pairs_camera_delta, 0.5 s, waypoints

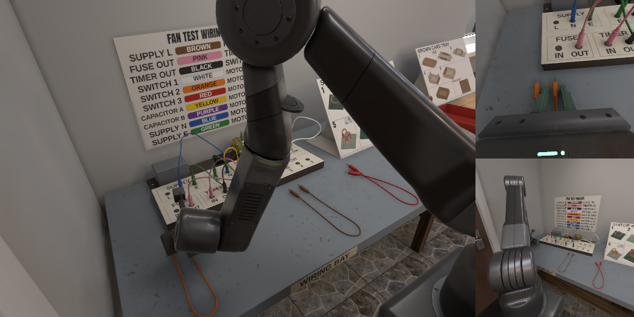R -138 203 675, -28 33 90, 87 -30 39, 24. Base. Camera 1335, -9 -87 -49

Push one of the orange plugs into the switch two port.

position x=+0 y=+0 z=+1 grip=-24 | base forward=+0 left=+0 turn_left=+0.0
